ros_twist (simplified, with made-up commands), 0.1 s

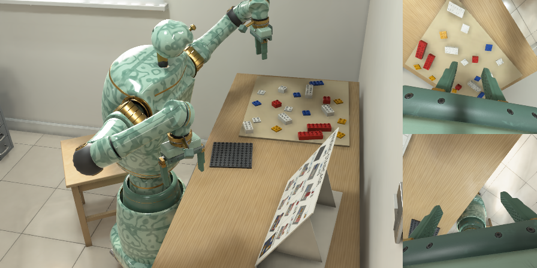R 404 -410 234, 1 0 -100, -55 -83 -1, 110. L 393 333 298, 5 2 -100, -68 74 -2, 46. Base. Camera 971 -1417 1144, -37 74 -56, 91 42 -5

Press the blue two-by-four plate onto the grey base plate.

right_twist: {linear: {x: 0.000, y: 0.000, z: 0.000}, angular: {x: 0.00, y: 0.00, z: 0.00}}
right_gripper: {position: 0.110}
left_twist: {linear: {x: 0.027, y: 0.056, z: -0.010}, angular: {x: 0.02, y: -0.03, z: 0.53}}
left_gripper: {position: 0.046}
cmd_vel: {linear: {x: 0.000, y: 0.000}, angular: {z: 0.00}}
